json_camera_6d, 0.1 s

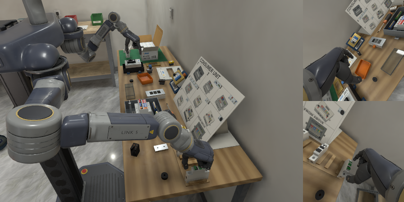R 156 217 657, 4 83 56, 99 -12 11, 39, tips 15 10 125, 15 84 125, 7 44 74, -10 41 66, -21 39 60. L -114 -318 1246, 4 83 56, -96 -11 24, 49, tips 15 -3 124, 15 -91 126, 6 -44 74, -10 -40 66, -21 -39 60. Base. Camera 656, -4 -83 -56
{"right": {"position": [0.156, 0.217, 0.657], "rotation": [-0.164, -0.549, 0.819, 0.986, -0.123, 0.115], "gripper": 0.039, "thumb": [0.015, 0.010, 0.125], "index": [0.015, 0.084, 0.125], "middle": [0.007, 0.044, 0.074], "ring": [-0.010, 0.041, 0.066], "little": [-0.021, 0.039, 0.060]}, "left": {"position": [-0.114, -0.318, 1.246], "rotation": [-0.261, 0.549, -0.794, -0.965, -0.114, 0.238], "gripper": 0.049, "thumb": [0.015, -0.003, 0.124], "index": [0.015, -0.091, 0.126], "middle": [0.006, -0.044, 0.074], "ring": [-0.010, -0.040, 0.066], "little": [-0.021, -0.039, 0.060]}, "base": [0.000, 0.000, 0.000]}

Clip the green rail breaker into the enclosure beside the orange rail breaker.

{"right": {"position": [0.158, 0.220, 0.660], "rotation": [-0.164, -0.549, 0.820, 0.986, -0.123, 0.115], "gripper": 0.040, "thumb": [0.015, 0.009, 0.125], "index": [0.015, 0.085, 0.125], "middle": [0.007, 0.044, 0.074], "ring": [-0.010, 0.041, 0.065], "little": [-0.021, 0.039, 0.059]}, "left": {"position": [-0.114, -0.318, 1.246], "rotation": [-0.261, 0.549, -0.794, -0.965, -0.114, 0.238], "gripper": 0.048, "thumb": [0.015, -0.003, 0.124], "index": [0.015, -0.091, 0.126], "middle": [0.006, -0.044, 0.074], "ring": [-0.010, -0.041, 0.066], "little": [-0.021, -0.039, 0.059]}, "base": [0.000, 0.000, 0.000]}
